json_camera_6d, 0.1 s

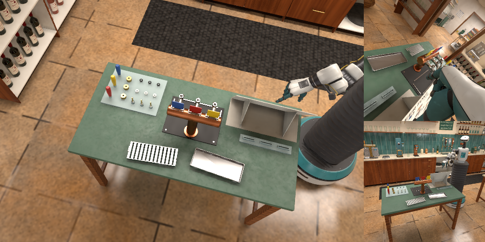R 511 -98 1432, -17 45 88, -97 6 -22, 71, tips 15 -12 123, 15 105 124, 6 43 75, -10 40 66, -22 40 59. Base. Camera 1552, 6 -45 -89
{"arm": {"position": [0.511, -0.098, 1.432], "rotation": [0.149, 0.890, -0.430, -0.974, 0.057, -0.220], "gripper": 0.071, "thumb": [0.015, -0.012, 0.123], "index": [0.015, 0.105, 0.124], "middle": [0.006, 0.043, 0.075], "ring": [-0.010, 0.040, 0.066], "little": [-0.022, 0.040, 0.059]}, "base": [0.000, 0.000, 0.000]}

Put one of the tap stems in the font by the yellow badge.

{"arm": {"position": [0.511, -0.099, 1.432], "rotation": [0.149, 0.890, -0.431, -0.974, 0.056, -0.221], "gripper": 0.071, "thumb": [0.015, -0.012, 0.123], "index": [0.015, 0.106, 0.124], "middle": [0.006, 0.043, 0.075], "ring": [-0.010, 0.040, 0.066], "little": [-0.022, 0.040, 0.059]}, "base": [-0.019, -0.027, 0.031]}
